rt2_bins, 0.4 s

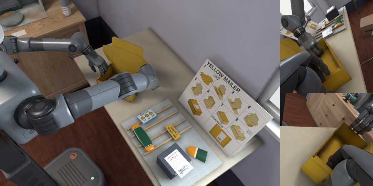R 578 -105 877, 6 -11 -99, -35 93 -13, 3, tips 16 22 125, 23 42 114, 6 42 112, -12 39 103. L 507 113 938, 3 -2 -100, -29 96 -2, 35, tips 16 -20 123, 26 -73 125, 6 -69 121, -15 -73 121. Base. Camera 21 -731 2019, 41 42 -81, 71 -70 0

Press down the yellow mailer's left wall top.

0 128 128 128 128 128 128 254 128 128 128 128 128 128 128 128 128 128 128 128 129 128 124 128 128 128 151 128 128 128 128 129 128 128 123 130 128 128 128 128 128 128
